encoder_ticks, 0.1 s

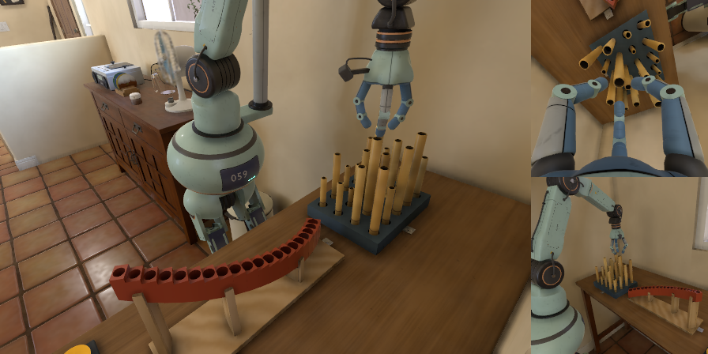R joints -15 15 99 -2 60 -110, 454 119 270, 0 -1 -100, -58 81 0, 40, tips 0 -28 147, 24 14 146, -24 14 146. Torso joints 287. Base. Camera 780 -421 520, -69 50 -52, 62 79 -7
1877,2221,3171,2020,2725,802,40,0,-28,147,24,14,146,-24,14,146,287,0,0,2048

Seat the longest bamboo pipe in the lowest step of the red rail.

1877,2222,3174,2019,2720,802,40,0,-28,147,25,14,147,-25,14,147,287,0,0,2048
